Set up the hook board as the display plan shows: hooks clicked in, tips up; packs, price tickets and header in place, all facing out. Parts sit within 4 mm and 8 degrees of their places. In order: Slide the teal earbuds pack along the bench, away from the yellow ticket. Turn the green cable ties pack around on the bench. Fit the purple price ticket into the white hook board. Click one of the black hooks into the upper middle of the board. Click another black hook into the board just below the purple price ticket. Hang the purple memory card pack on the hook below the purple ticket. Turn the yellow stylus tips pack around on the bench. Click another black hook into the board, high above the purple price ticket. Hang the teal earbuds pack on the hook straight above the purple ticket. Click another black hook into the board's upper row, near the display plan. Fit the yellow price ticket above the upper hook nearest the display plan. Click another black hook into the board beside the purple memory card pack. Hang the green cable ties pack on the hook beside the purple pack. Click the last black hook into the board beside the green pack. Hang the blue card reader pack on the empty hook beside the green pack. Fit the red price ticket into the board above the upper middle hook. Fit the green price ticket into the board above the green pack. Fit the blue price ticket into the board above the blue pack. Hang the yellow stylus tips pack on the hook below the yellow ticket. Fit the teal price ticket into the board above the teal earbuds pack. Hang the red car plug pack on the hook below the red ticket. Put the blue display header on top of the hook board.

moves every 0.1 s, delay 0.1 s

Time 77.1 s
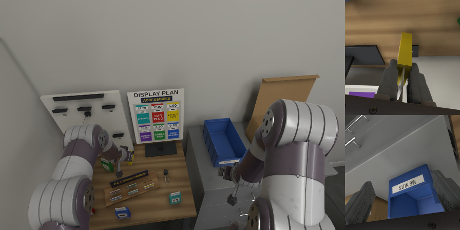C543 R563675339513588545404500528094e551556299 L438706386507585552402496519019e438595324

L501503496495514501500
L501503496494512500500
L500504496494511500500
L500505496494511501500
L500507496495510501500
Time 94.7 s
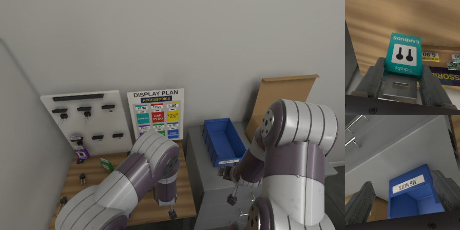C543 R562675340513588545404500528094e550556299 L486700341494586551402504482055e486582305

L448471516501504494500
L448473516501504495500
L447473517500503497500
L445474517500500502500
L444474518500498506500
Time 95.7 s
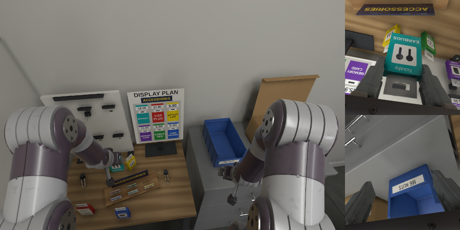C543 R563675340513588545404500528094e551556299 L429673360493587549401500484055e438561302

L443477520497498505500
L442477519498498505500
L441477518498498505500
L442477518499499504500
L444478518500499503500
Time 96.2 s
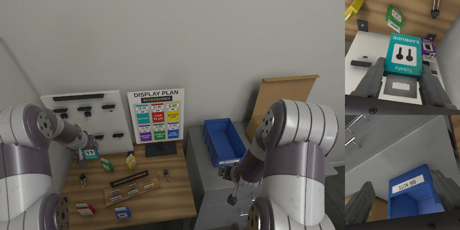C543 R563675340513588545404500528094e551556299 L400661370483589543402490481055e427560301

L447479518503502498500
L452480517506505493500
L462482514508506492500
L473486510507505495500
L487492506504503498500
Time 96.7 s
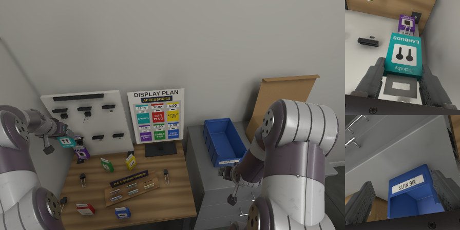C543 R563675339513588545404500528094e551556298 L374651378491587548401497485055e413566301

L497497502
L502499500501500500500
hold
hold
hold
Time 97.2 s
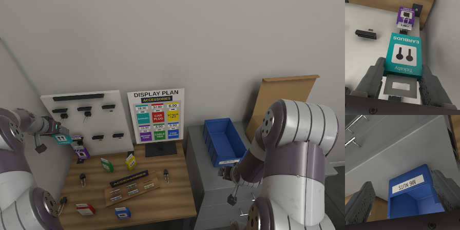C543 R563675339513588545404500528094e551556298 L370650380494586551401500488055e410568301

hold
hold
L502499499
hold
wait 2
L500496505499500500500
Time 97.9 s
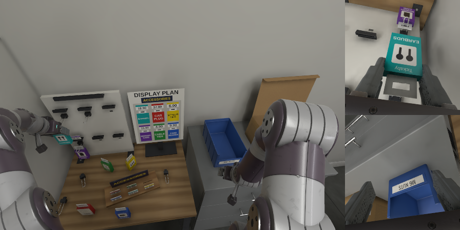C543 R563675340513588545404500528094e551556299 L371650380494586551401500488055e410568301

L499494511
L499496515499500501500
L499499516
L498501518
L498502518
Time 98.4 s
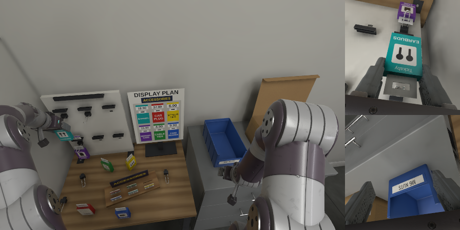C543 R563675340513588545404500528094e551556298 L370649386493586550401499488055e410572305

L498501516
L499500513
L500500509
L500500505
hold
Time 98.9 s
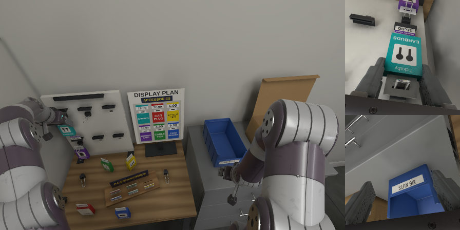C543 R563675339513588545404500528094e551556298 L369650394493586550401499488055e409579310

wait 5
L500498499
hold
hold
hold
L501499499500500500519
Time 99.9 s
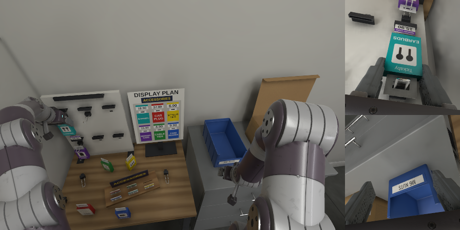C543 R563675339513588545404500528094e551556298 L369650394493586550401499488055e409579310

hold
hold
hold
L501493495
L502482489
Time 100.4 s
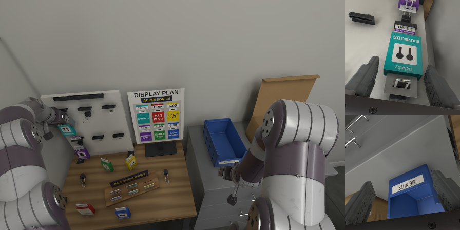C543 R563675339513588545404500528094e551556298 L369650394493586550401499488074e409579310

L505473481500500501497
L508471473498499501500
L514479465495497504500
L520493457492494508497
L532507455491494509500
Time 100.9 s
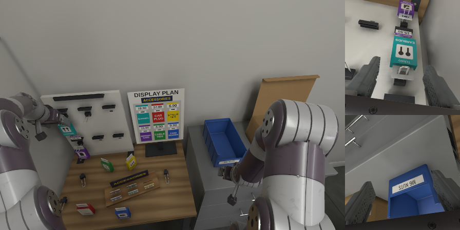C543 R563675339513588545404500528094e551556299 L373639382488588546401494485068e414566302

L544516461494496505497
L553522471
L558526481500501498497
L560527488502502496500
L561528490504502495497
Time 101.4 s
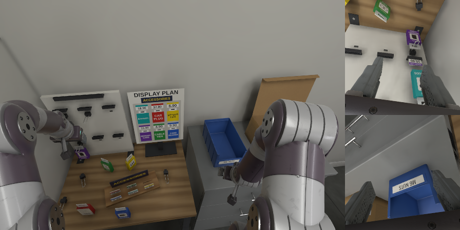C543 R563675340513588545404500528094e551556299 L397650367481589541402488481062e428554294

L561528491505502495500
L561528491505503494497
L562527491505503494500
L564528491505503493497
L566528492505504493500
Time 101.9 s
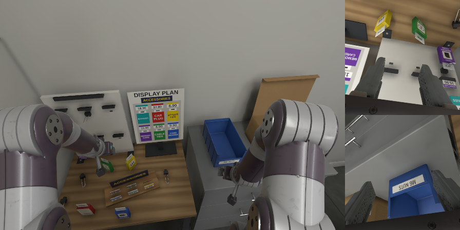C543 R563675340513588545404500528094e551556299 L427664362491587549401498485053e438556296

L565530492505504492497
L562532492504504492500
L559535493502505492497
L556538494501505493500
L552541495500503495497
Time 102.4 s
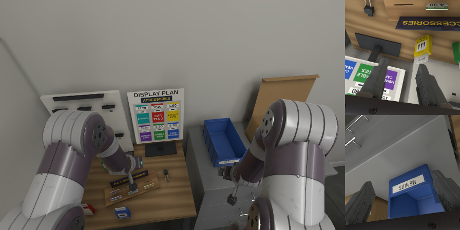C543 R563675340513588545404500528094e550556299 L459681359505584554401511491047e452566304

L548544496499501499500
L545547498498498504497
L541549500498496507500
L538550500498495508497
L532544500498496507500
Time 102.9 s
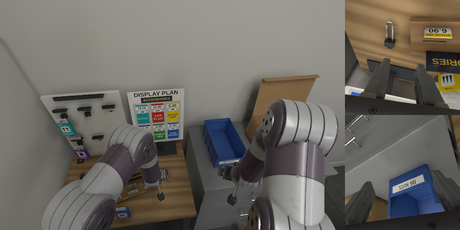C543 R562675340513588545404500528094e550556299 L482705358499586552401506488038e473586313

L524534499498498505500
L515521499499499502500
L507509499
hold
L499500499500500500497
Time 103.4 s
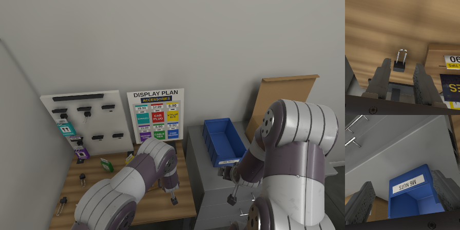C543 R562675340513588545404500528094e550556298 L492718358492586550401500484038e487601314

L499500499500500500497
hold
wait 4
L498499500
hold
hold
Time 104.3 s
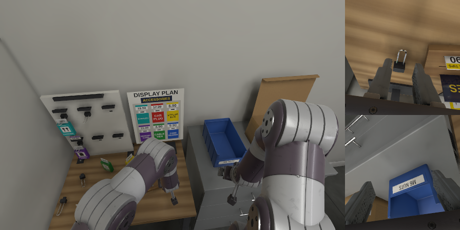C543 R562675340513588545404500528094e550556299 L491718358492586550401500484035e486602314

hold
L499507506500499500500
L499516514
L499519517
L498517516
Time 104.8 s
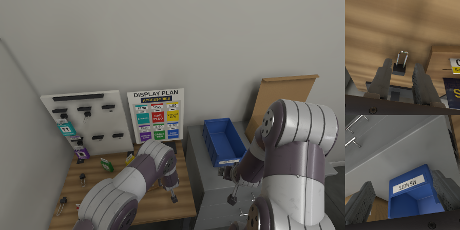C543 R562675340513588545404500528094e550556299 L491723362491587549401500483035e486605316

L498512511
L498507507
L499502503
L499501500
hold
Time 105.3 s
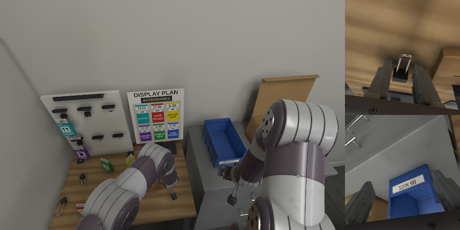C543 R562675340513588545404500528094e550556298 L491728367491587549401500483035e485612319

L499499499500500500465
hold
hold
hold
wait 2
L496486501
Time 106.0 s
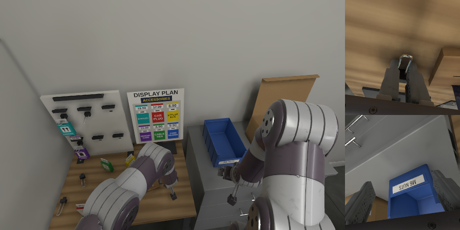C543 R562675340513588545404500528094e550556298 L490728367491587549401500483016e484612319

L491471503501500499500
L478459507502500498500
L466453511503501498500
L460450513503502496500
L459450514503503494500
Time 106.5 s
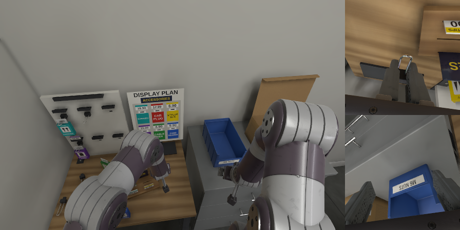C543 R562675340513588545404500528094e550556299 L481710371495585552401503485016e476598319

L460450514502505493500
L460450514503505493500
L458451514503502497500
L457451514504499501500
L457450515503497504500
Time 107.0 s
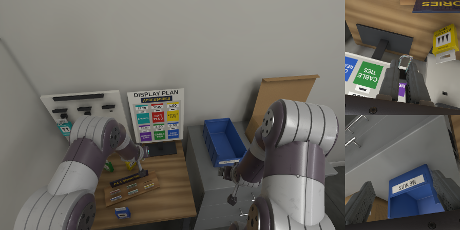C543 R563675340513588545404500528094e551556299 L460685379506582557401513492016e455578314

L456450516502497506500
L456451517499498506500
L456451518496499506500
L456451518494499505500
L457454516494499504500
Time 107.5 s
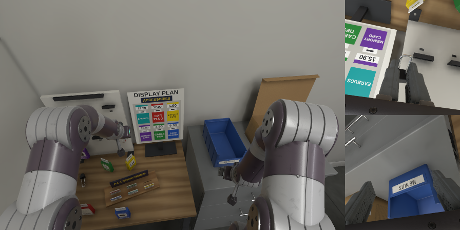C543 R563675340513588545404500528094e551556299 L438659387496583556401503489016e444564306

L466462513496499502500
L477472509497500501500
L489485504
L497494501500500500500
hold
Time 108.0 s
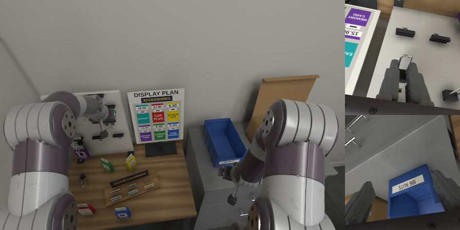C543 R563675339513588545404500528094e551556298 L425645392494586550401500488016e439561304

L500499499
L499499500
L497495505500499500500
L496492510500499501500
L496493511
L498496510
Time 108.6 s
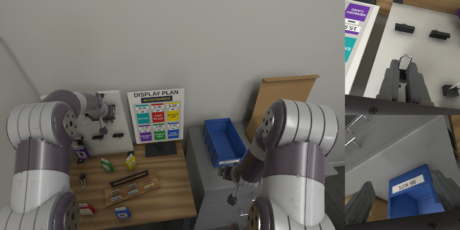C543 R563675340513588545404500528094e551556298 L424643395493586550401499487016e438562305

L498497509500500500500
L499498509
L499499508
L499499508
hold
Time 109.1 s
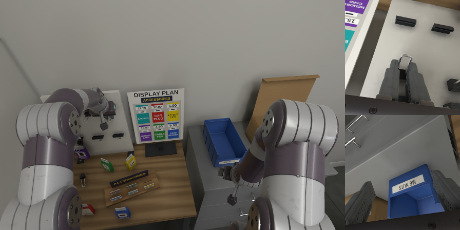C543 R563675339513588545404500528094e551556298 L424643400493586550401499487016e438565309

L499499501
hold
hold
L499500506502500500500
L498501510503500501500
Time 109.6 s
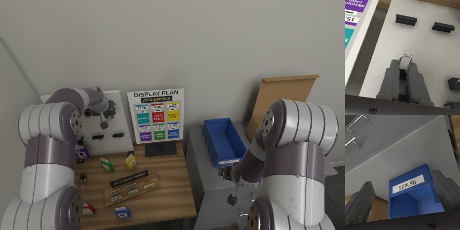C543 R563675340513588545404500528094e551556299 L423643401493587550401499487016e437566310

L498501514
L497501516503500500500
L497502516504500500500
hold
hold
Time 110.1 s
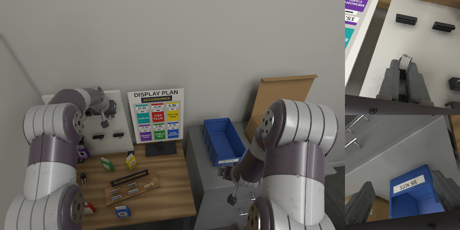C542 R562674341513588546404500528094e550556301 L423643404493586550401499487016e437568314

L497502514
L498501506502500500500
L499500498501500500500
L500499496
hold
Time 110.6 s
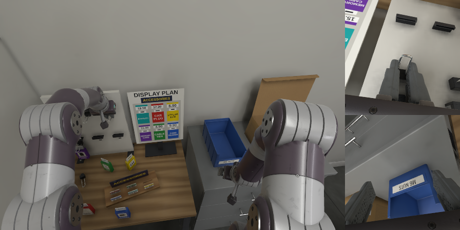C543 R563675340513588545404500528094e551556299 L423642401493586550401499487016e437566310

hold
hold
L500499497500500500520
hold
hold
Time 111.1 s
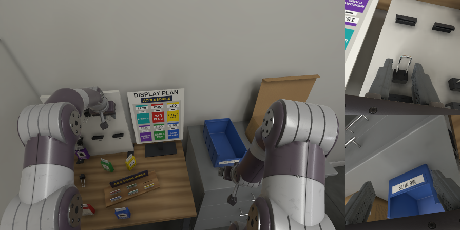C543 R563675339513588545404500528094e551556298 L423643401493587549401499487036e438565309

hold
R498499500 L500498499
R489494501501496500500 L501490494
R478486502503492500500 L502481486500499500500
R463477503506486500500 L505482473501497499500
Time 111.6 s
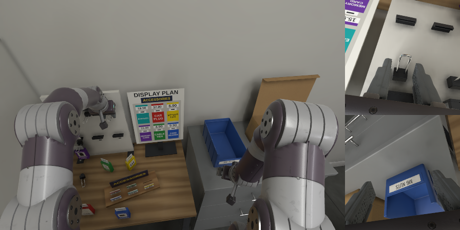C543 R560673340512588546403500524094e550555297 L424640399493586550401499487036e438564308

R452471504508482500500 L508492463502495498500
R447469505508480500500 L511509456503495497500
R448470505508481500500 L513525454504495496500
R458476505507484500500 L513536454505496497500
R470484503504489501500 L512539456506498499500
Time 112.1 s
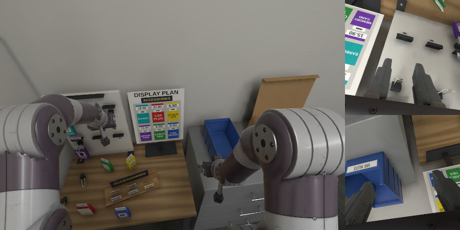C543 R536659343497581559400500494094e540548285 L429644380492584554402505479036e441554295

R484491502502494501500 L512540458506499499500
L513541459505499499500
L514541459505498499500
L513540459505497500500
L513541459504495503500
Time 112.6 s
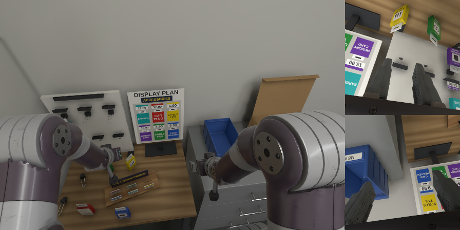C543 R530656344492579561401500487094e538547281 L435665358491578562403508476036e443557292

L512541459504492506500
L512540460504492506500
L511537463504493505500
L509529471503495504500
L506520479502496503500
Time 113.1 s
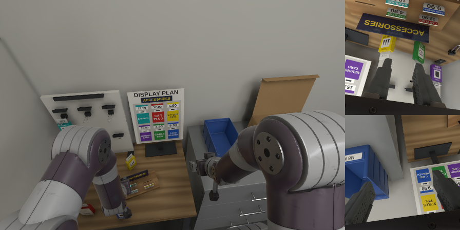C543 R530656344492579561401500487094e538547281 L441687338477572566406502465036e453574302

L503509489
L501503496
hold
hold
hold
hold
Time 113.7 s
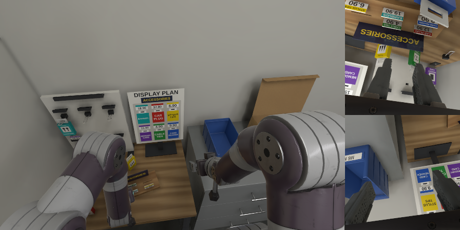C543 R530656344492579561401500487094e538547281 L442690334474571566407501463036e459582304

L501499499
hold
L501499500
hold
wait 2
B501496500
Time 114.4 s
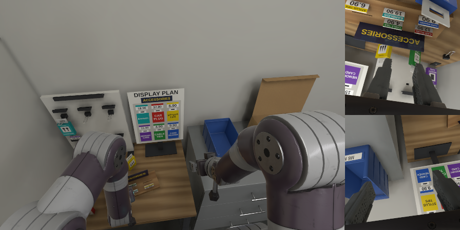C543 R530656344492579561401500487094e538547281 L442690334474571566407501463036e459581304

B502484499
B504468497
B506455496
B507448495
B507449495
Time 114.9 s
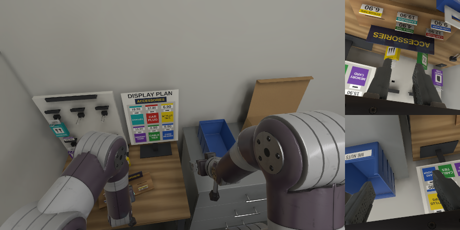C542 R531656344492579561401500487094e541547282 L444690335475571566407502463036e462581305

B506457496
B504472498
B501488499
hold
hold
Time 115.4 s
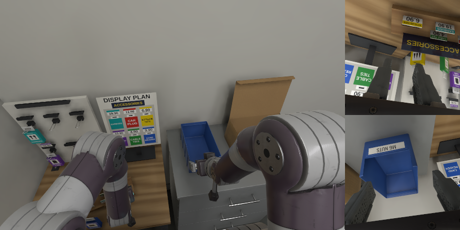C543 R528656343491579560401499486094e536546280 L441690334474571566407501463036e456581303

hold
hold
hold
hold
hold
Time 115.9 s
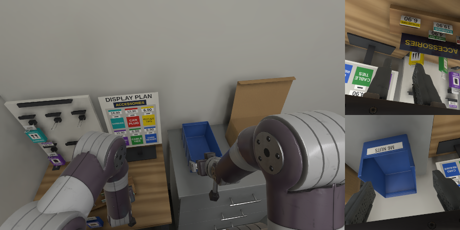C543 R530656344492579561401500487094e538547281 L442690334474571566407501463036e459581304

L499502499500500500530
L499513498
L499528498
L499544498
L498552497
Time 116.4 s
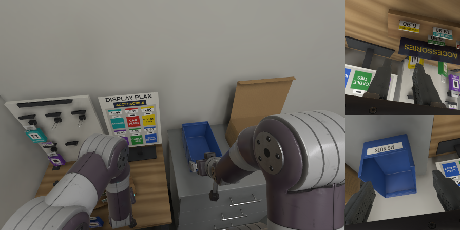C543 R530656344492579561401500487094e538547282 L442696335474571566407501463036e460588307

L498546496
L498534496
L499518497500500500500
hold
L501499499
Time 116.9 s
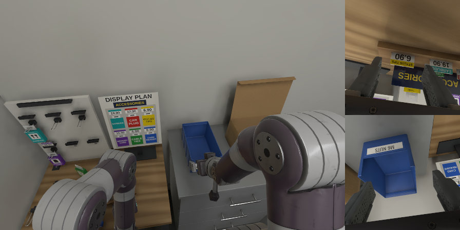C543 R530656344492579561401500487094e538547281 L441717333474570566407501463066e461610311

hold
L499500501
L495506509
L490511517501500500497
L489513520
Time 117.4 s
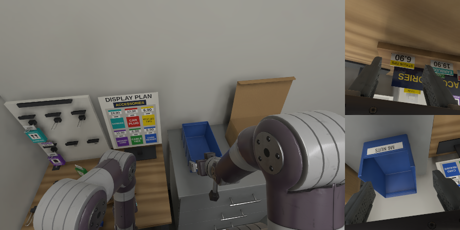C543 R530656344492579561401500487094e538547282 L441718335474570566407501463066e459610312

L491512518500500500497
L494509514
L496505508500500500497
L499502504
L500500500500500500497
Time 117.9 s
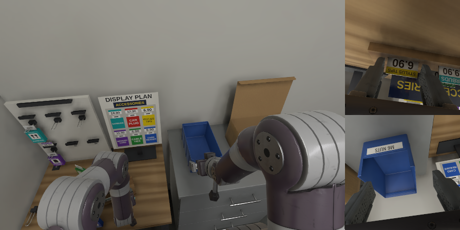C543 R530656344492579561401500487094e538547281 L437723344474570566407501463057e453615314

hold
L500499499500500500497
hold
L500499499500500499497
hold
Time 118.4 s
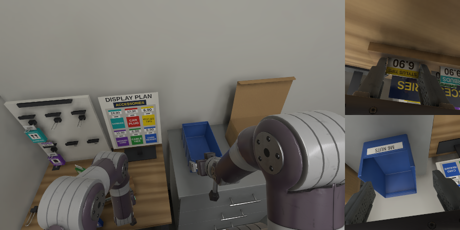C543 R530656344492579561401500487094e538547281 L437724344474570566407500463051e453615315

hold
hold
L500490499
L499480500
L496472503
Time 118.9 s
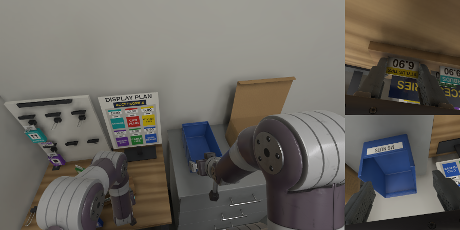C543 R530656344492579561401500487094e538547281 L437722344474570566407501463050e453614314

L493467506501501501500
L488457511502502501500
L483448515503502501500
L480443518503503501500
L479442519503504501500
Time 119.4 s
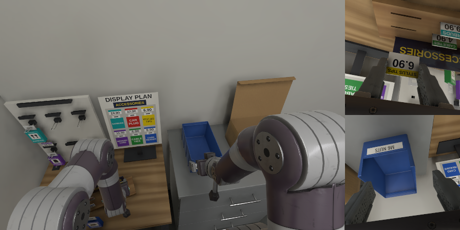C543 R530656344492579561401500487094e538547281 L432703348475569568406501465050e446594311

L478442519503504500500
L477441519503505500500
L476442518503505501500
L475443518503505501500
L475443519503505501500
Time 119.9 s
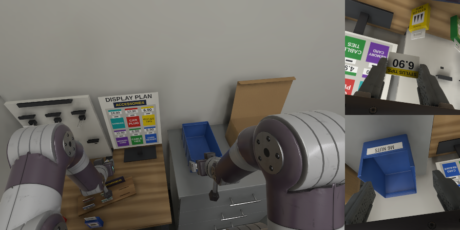C543 R530656344492579561401500487094e538547281 L421673358481565573404502473050e436568298

L475443520503506501500
L475445523503505501500
L473448527503504501500
L473452531503503501500
L472454535503503501500
